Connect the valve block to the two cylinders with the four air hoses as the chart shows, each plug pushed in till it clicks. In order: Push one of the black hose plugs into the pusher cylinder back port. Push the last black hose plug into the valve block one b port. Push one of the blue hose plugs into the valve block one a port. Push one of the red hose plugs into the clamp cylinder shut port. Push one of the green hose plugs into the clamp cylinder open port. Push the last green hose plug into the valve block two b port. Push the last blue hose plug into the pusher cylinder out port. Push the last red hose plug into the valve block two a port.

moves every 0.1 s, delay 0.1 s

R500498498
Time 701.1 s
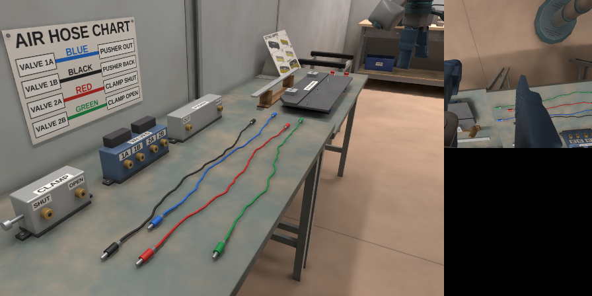C526 R630552487500600500421500438090e631430410

B503499500
B512495500
B525490500
B537484500
B547480501
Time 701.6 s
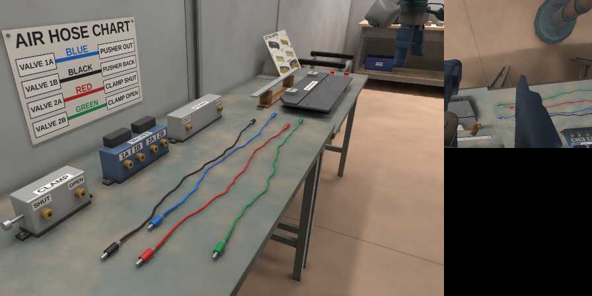C526 R628552495500600500421500438090e628431420

B554477501
B559476500
B561475500
R500498497 B560475501
B556476501
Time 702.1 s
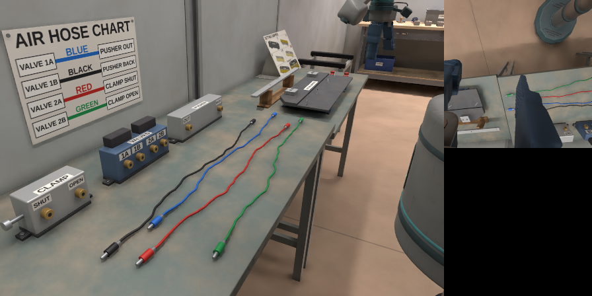C526 R619552526500600500421500438090e620430450

B549479500
B539484500
B528489500
B515494500
hold
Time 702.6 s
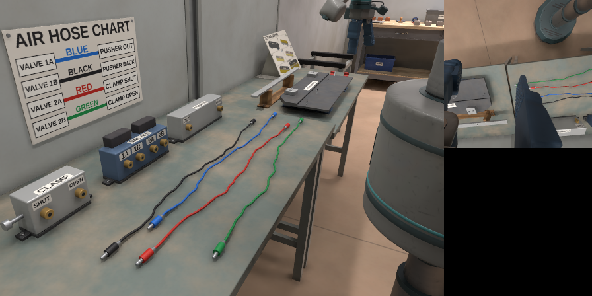C526 R613552545500600500421500438090e615429468

hold
hold
hold
R498500500500500500460
R495501500501501501460
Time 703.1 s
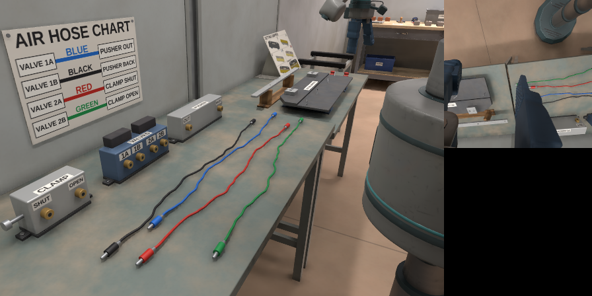C526 R614552545500600500421500438090e614430468

R490502499503503503460
R481507500505506506460
R473511502506509508460
R465516504507512510474
R461518504508513510500
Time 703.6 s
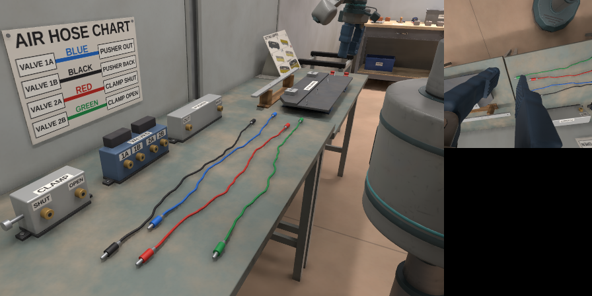C526 R603557546490599508415496448024e612431469

R459519504509514510500
R458519504509515509500
R456521504508515508500
R455523505508516507500
R455524506509516506500
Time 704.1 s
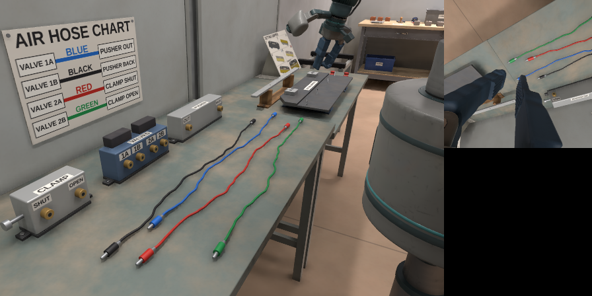C526 R582568549481595526405489471024e603435472

R455525505509517505500
R455526505510517504500
R455527505510517502500
R456528505510516501500
R456527506510516500500
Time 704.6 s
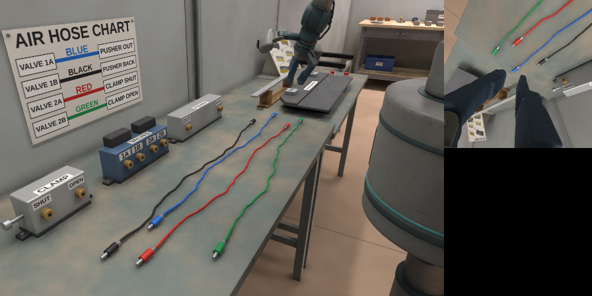C526 R560583553487588545401486498024e586445475

R458528506511516499500
R460529505511516499500
R463529504511516499500
R465529504511516499500
R469529504512516499500
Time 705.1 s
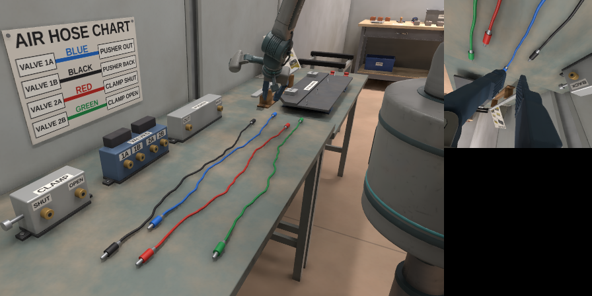C526 R540598556504580560404486524024e564464476

R472528503512515499500
R477525502510513500500
R481521501508511500500
R488515501506508500500
R493510500505505500500
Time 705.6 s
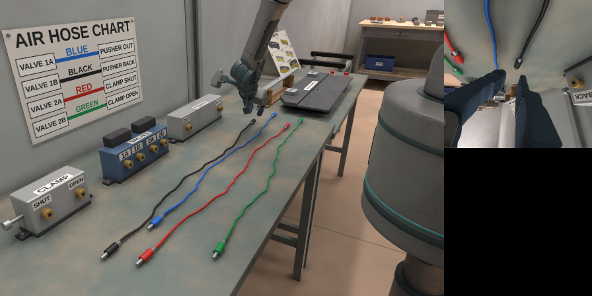C526 R529610558519570569411483542024e551485473

hold
R500500499
R501499499500500501500
hold
R501499499500500500500
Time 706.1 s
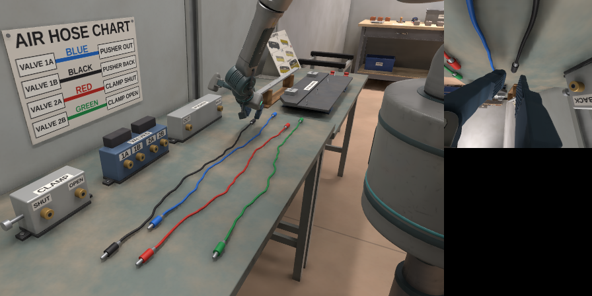C526 R529612558520568570412481544024e550488473

R501500501
R502503504
R504508508
R505512511
R504514510
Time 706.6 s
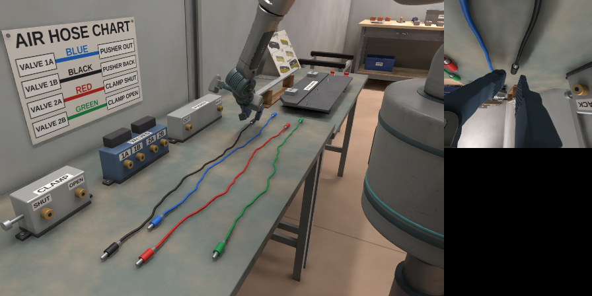C526 R529615561520568570412481544024e551492474

R503515508501499500500
R501512505
R501509503
R500504501
hold
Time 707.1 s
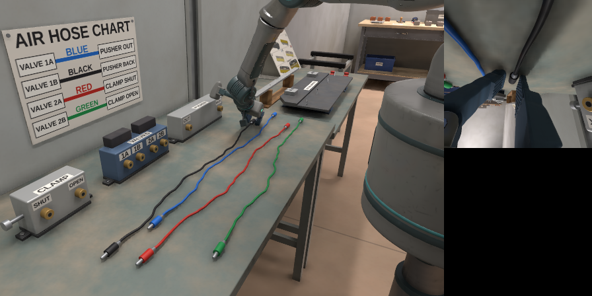C526 R530621564520568571412481543024e551499475

R501501500500500501476
hold
hold
hold
hold
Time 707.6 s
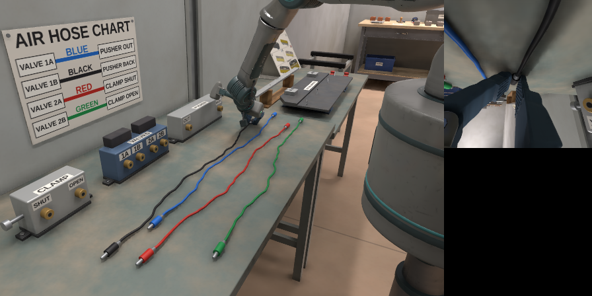C526 R530621564520568571412481543014e551499475

hold
R501499499
R501497499
R500494500500498500500
R500490500500494499500
R500487499499489499500
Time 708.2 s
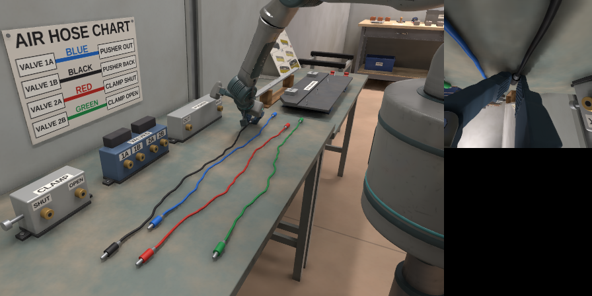C526 R530619564518568571410481540014e552497476

R500485499499484498500
R499483499499481498500
R498484499499480498500
R498484498499480498500
R498484498500480498500
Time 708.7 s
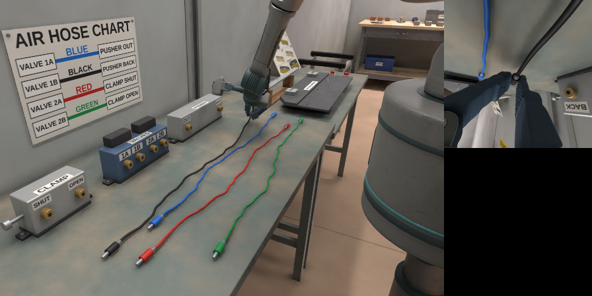C526 R529612564497569573402485510014e558485478

R497483498500480498500
R497484497500480498500
R496485496500479497500
R495486495500479498500
R492492495500479498500
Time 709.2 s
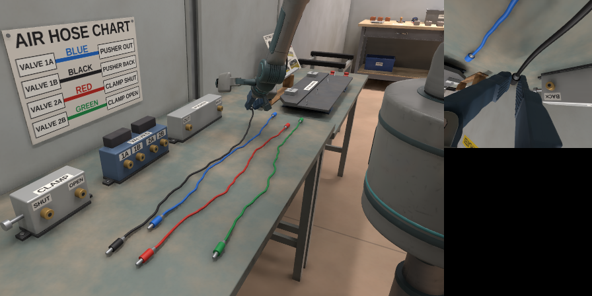C526 R527605563475569568404490474014e565476481

R490500496500479498500
R489508498501479498500
R489511500501480498500
R487510501501480498500
R487508502501479498500
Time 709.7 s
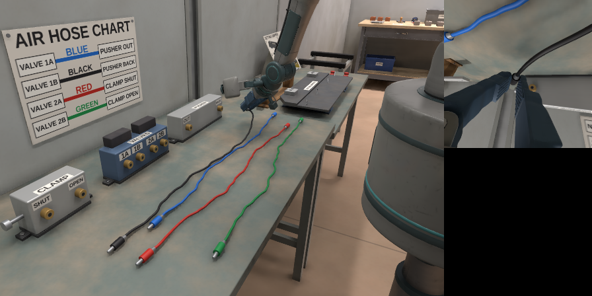C526 R521609562455570556419495442014e571480485

R486506502502479499500
R487504502502479499500
R488503501502479499500
R489502501502480499500
R492502500501483499500
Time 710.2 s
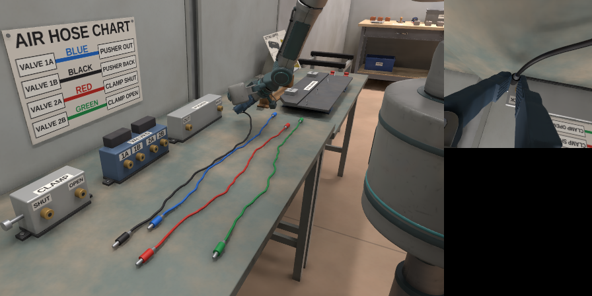C526 R515612564440569539444499417014e575488489

R494500499501488499500
R498499499501493499500
R499499498501497500500
hold
hold
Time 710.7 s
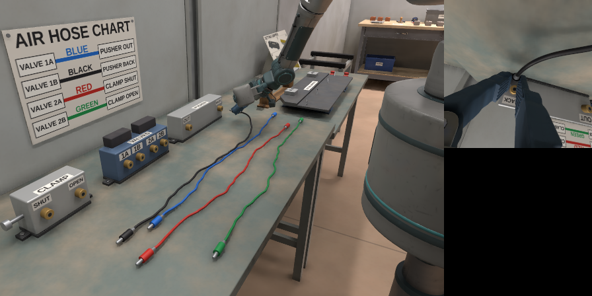C526 R513612565436570533454500411014e577491490

R500498498
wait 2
R500497498
R500497497
R500497497
hold
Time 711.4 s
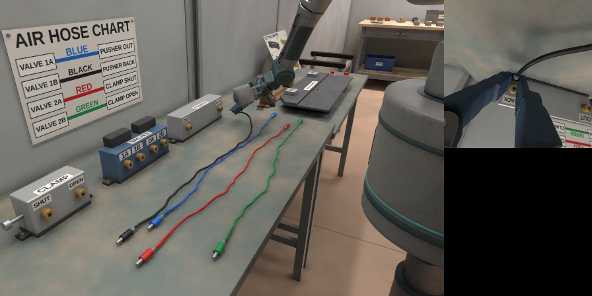C526 R513612564436570533454500411014e577491490

hold
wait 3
R497497498500499500500
R494497497
R490497497500498499500
R488497497500498499500
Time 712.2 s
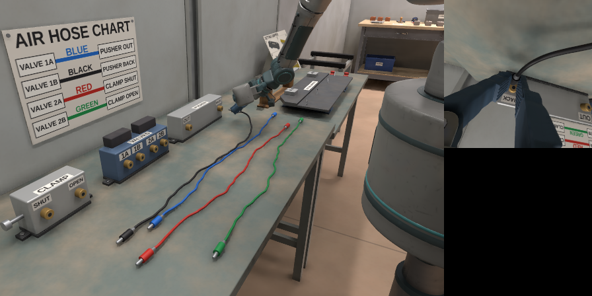C526 R512611564436570532455500411014e576491489

R488497499
R491498500500499500500
R493498501
R494498501
R494498502
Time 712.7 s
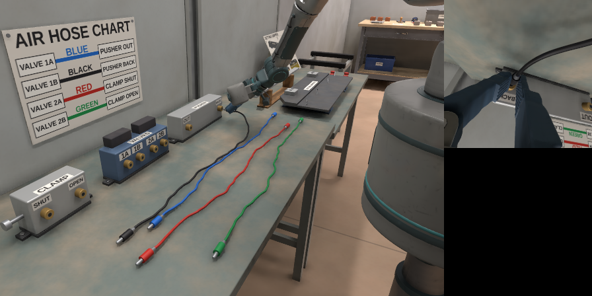C526 R507611565436570530457500410014e574493489

R494498502
R492498503
R490498503
R488498505
R487498505
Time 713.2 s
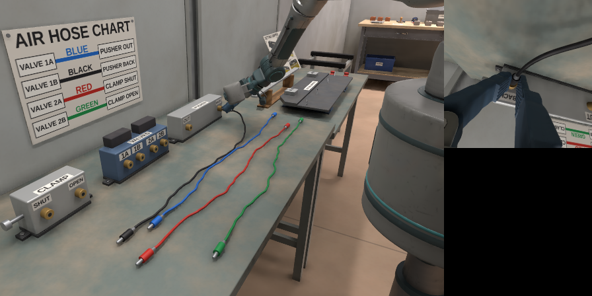C526 R503611567436571530457500410013e572496488

R484497507
R483497508
R485497507
hold
R491497504502499502500
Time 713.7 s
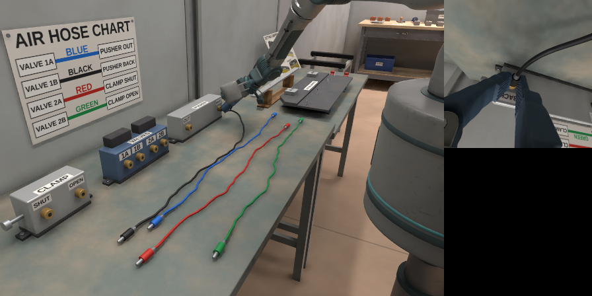C526 R502611567437572530457499410014e571498488

R496497501
R499497499
R502497497
hold
hold
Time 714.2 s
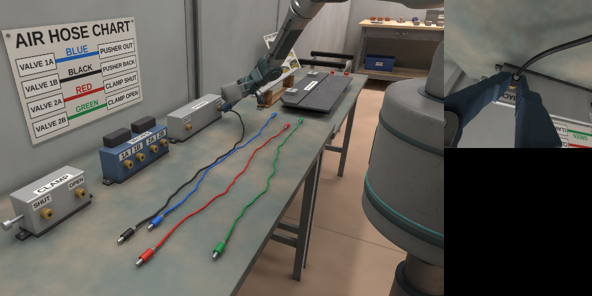C526 R502611567436571530457500410014e572496488

hold
hold
R500497497500500500510
hold
R500498498
R501497497
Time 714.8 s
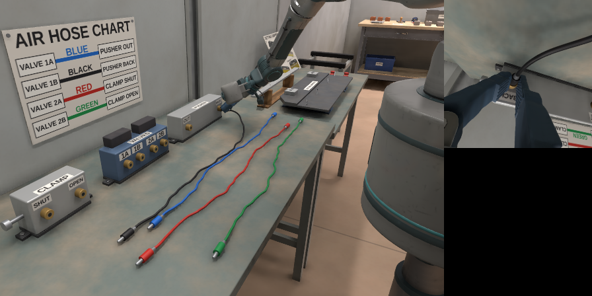C526 R502611567436571530457500410014e572496488

R504492495
R507485489
R508477477500497500500
R504474465499494500500
R498476453499490500500
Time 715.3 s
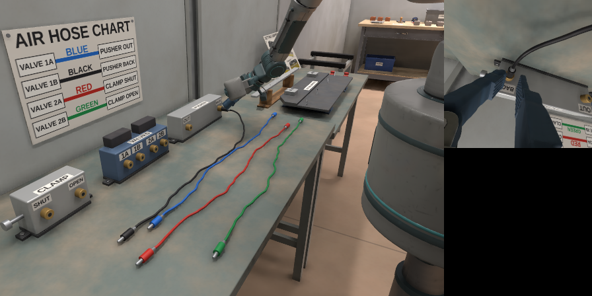C526 R505604560435571528460500408024e573484487

R492481445498487501500
R487486440498485501500
R485490439497485500500
R483493438497485500500
R482495438497484500500
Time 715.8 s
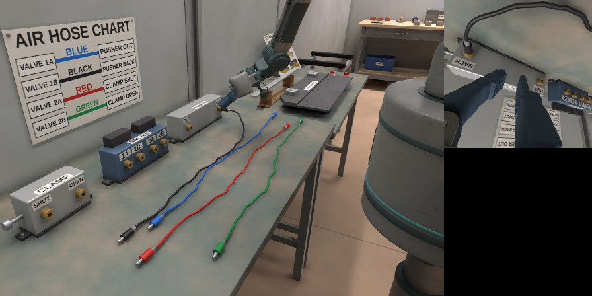C526 R498597532430571510482497402024e568471481

R481496439498484500500
R481497439498484500500
R480497439498485500500
R480498440497485500500
R480499440497485500500
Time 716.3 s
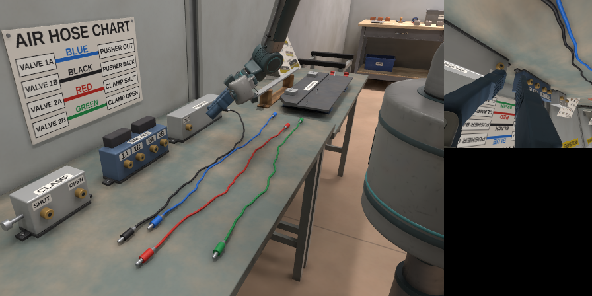C526 R488596502430571490508494401024e559466473

R480499441497485500500
R480499441498485500500
R480499442498485500500
R481500441498485500500
R481501442498485499500
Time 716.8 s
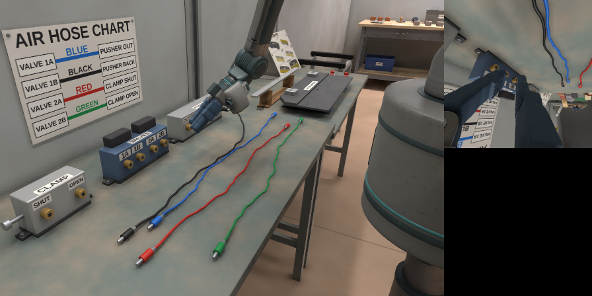C526 R477596473436570470533491406024e548465463

R481502442498485499500
R480502443498485499500
R481504443498485500500
R481505443498485499500
R482506444498486499500
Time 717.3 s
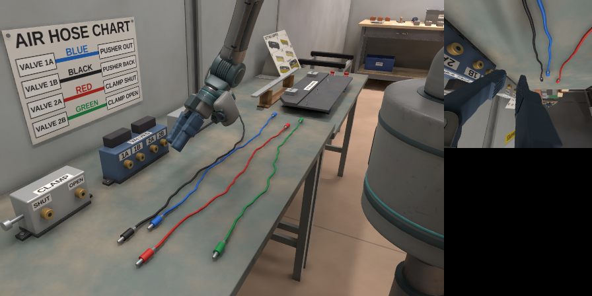C526 R467599444447571453556487418024e536468451

R481506444498486499500
R483508444498486499500
R483509445498485499500
R483510446498485499500
R484511448498485499500
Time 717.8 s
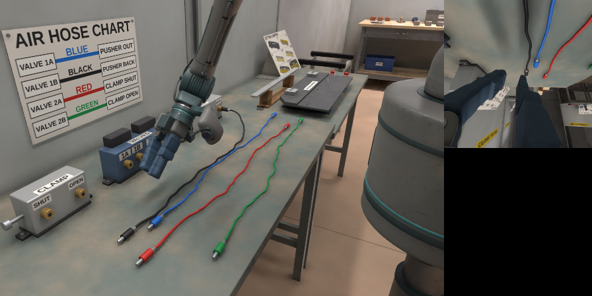C526 R456604416463570439575483436024e525477436

R487512453499486499500
R489511461499488500500
R493508472499491500500
R496505483499494500500
R499501492500497500500
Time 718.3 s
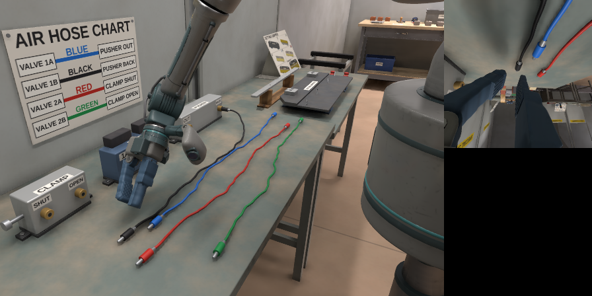C526 R451609398477570432585480451024e519487426

R501499497
hold
hold
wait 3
R502499501
R502499502
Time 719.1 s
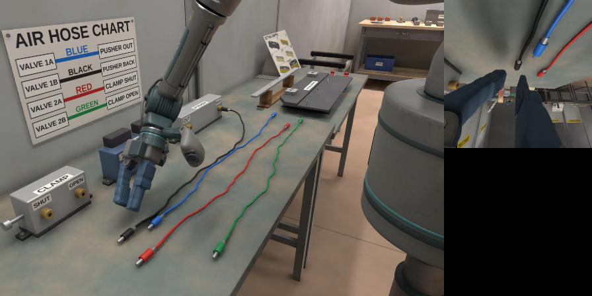C526 R451610398478570432586481452024e519488426

hold
hold
hold
R501502495499499500500
R501506491
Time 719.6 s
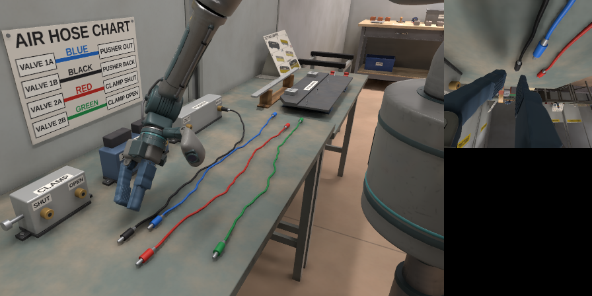C526 R451610398478569432586481453024e519488426

R501513488500499500500
R501516487500499501500
R502519488
R502518491
R502512495
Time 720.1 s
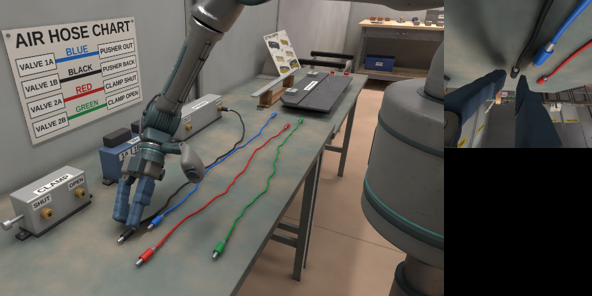C526 R450619392479569431587481454024e517496423

R502507496
R502502498
hold
hold
R502500499500500500476
hold
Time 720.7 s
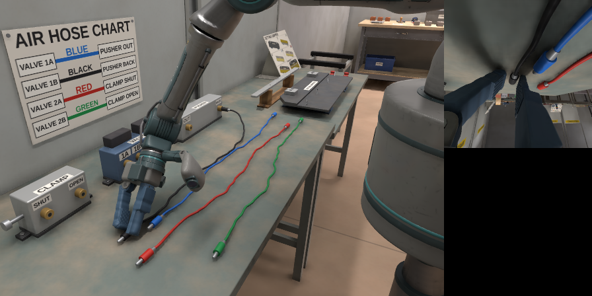C526 R451621391478569431587481454024e517498422

hold
hold
R501498500
R501495500
R501490501500501500500
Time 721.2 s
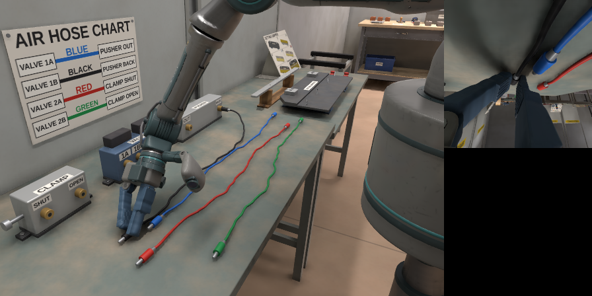C526 R451621391478569431587481454013e517498422

R501483502500504500500
R502478505501508501500
R502473510501513502500
R503472516501517502500
R505475524501519501500
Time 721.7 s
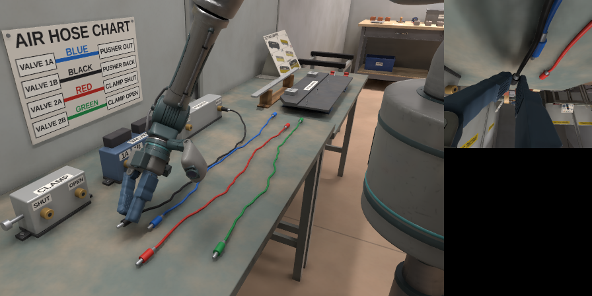C526 R451611395465569437578483439013e519483423

R507480529502520501500
R508485532502520502500
R509489533502520502500
R509493535502520501500
R509495535503520501500
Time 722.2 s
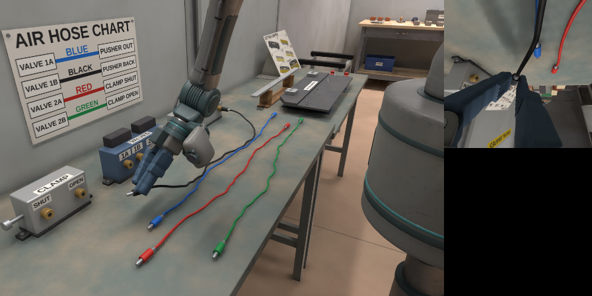C526 R454604411444570455552487416013e524471429

R509496536503520501500
R509498535503520501500
R508499536503521501500
R508501536503521501500
R508503536503521500500
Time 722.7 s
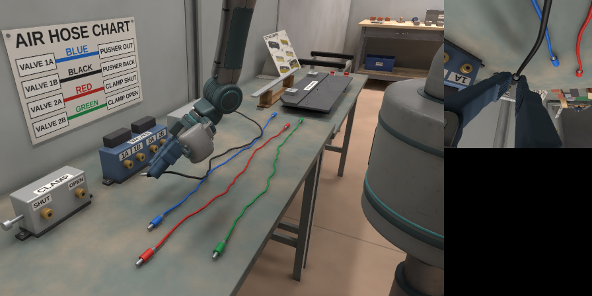C526 R458604429432570481519491402013e527467432

R507505536503520500500
R505506536503520500500
R503508536503521500500
R499509534503521500500
R495510530503521500500
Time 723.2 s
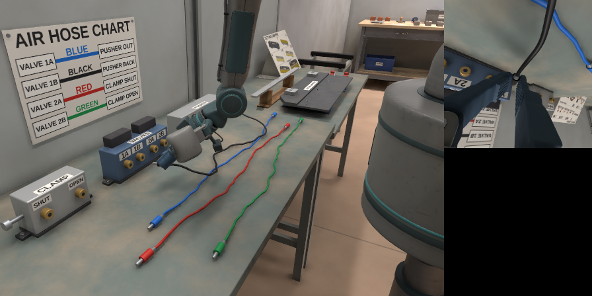C526 R460608448430571508484495401013e526470433

R491509524503520499500
R489506518503518499500
R490503511503514499500
R493501506502510500500
R497499502
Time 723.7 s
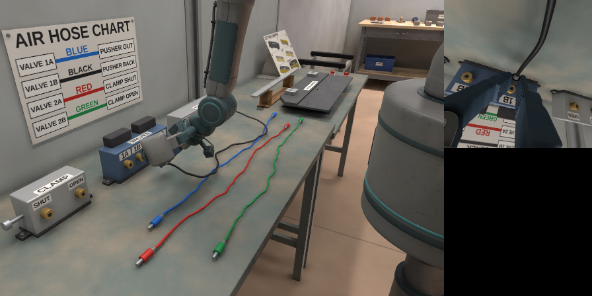C526 R455612456436571530457500410013e523475428

R500499501
hold
R501499500500501500500
hold
R501498499
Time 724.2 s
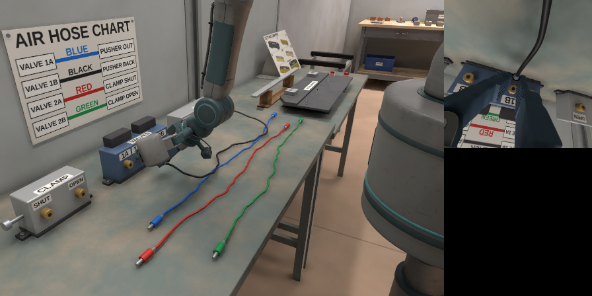C526 R455612457437571532455500411013e522475427

hold
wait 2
R499498499
R496497499500499500500
R493496499
R491496500500499500500
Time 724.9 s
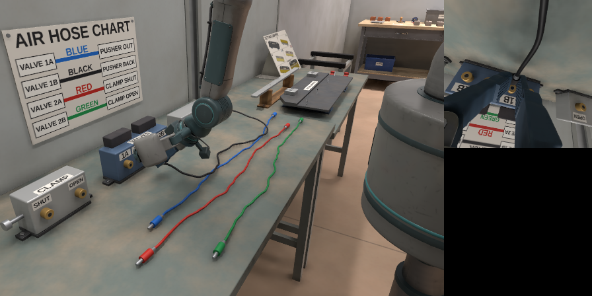C526 R453611456437571531456500410013e522475427

R492496501500499500500
R494497501
R495498502
R495499503
R495499504
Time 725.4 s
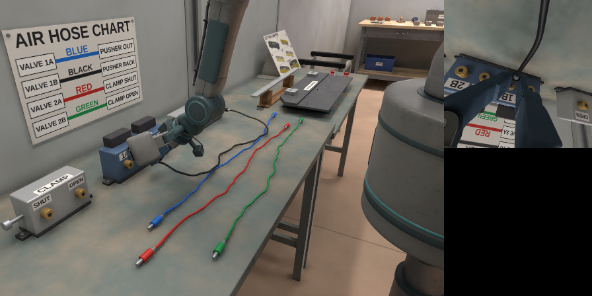C526 R449611457437571531456500410013e522476427

R495498504
R494498504
R492497505
R489497506
R487498507
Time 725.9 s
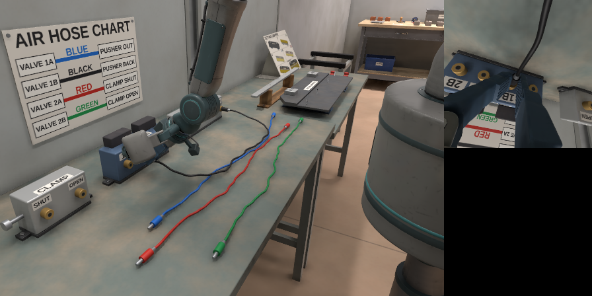C526 R446611459438572530456500410013e522477428

R486497508
R484497509
R487496507
hold
R492496504
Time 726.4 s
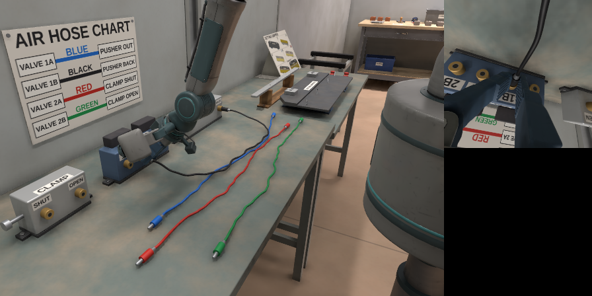C526 R445611460439573530456500410013e522478428

R498496502
R502497500
R504497498
R505497498
hold
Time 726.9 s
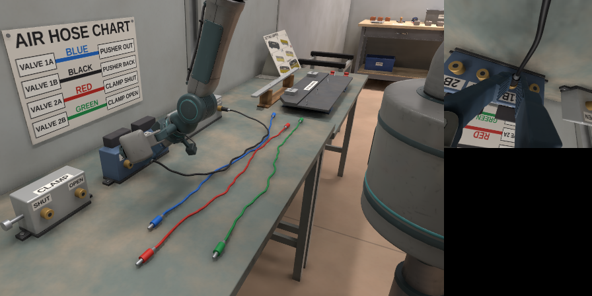C526 R445611460437571530457500410013e522478428

hold
R504497499500500500511
R503497499
hold
hold
R504495499
